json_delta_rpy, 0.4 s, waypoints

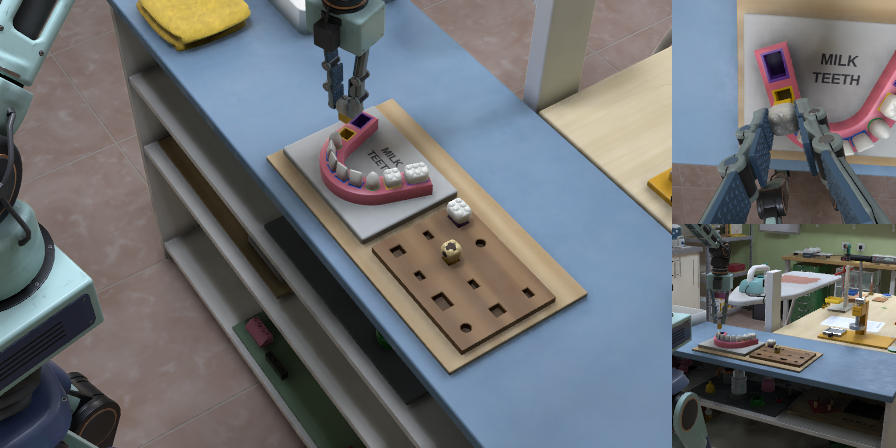R 611 16 120, 0 1 -100, 13 -99 -1, 23. Base. Camera -233 -851 1239, 45 48 -76, 71 -70 -2

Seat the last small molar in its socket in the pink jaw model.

{"arm": {"position": {"x": -0.6, "y": -0.2, "z": -29.3}, "rotation": {"roll": 0.0, "pitch": 0.0, "yaw": 0.8}, "grip": 0.00}, "base": {"forward": -0.2, "left": 0.0, "turn_left": 0.0}}
